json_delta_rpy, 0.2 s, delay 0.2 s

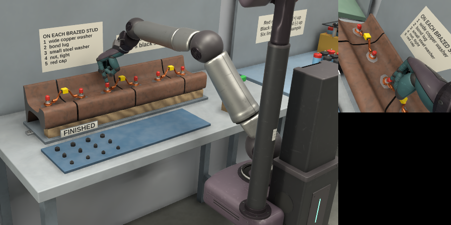R 685 188 941, 0 0 -100, 86 51 0, 0, tips 21 44 81, 18 47 124, 6 44 74, -10 40 66, -22 39 60. Base. Camera -711 1003 1539, 71 -57 -41, -61 -79 4

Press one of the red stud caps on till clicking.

{"arm": {"position": {"x": -1.5, "y": -1.2, "z": -8.4}}}
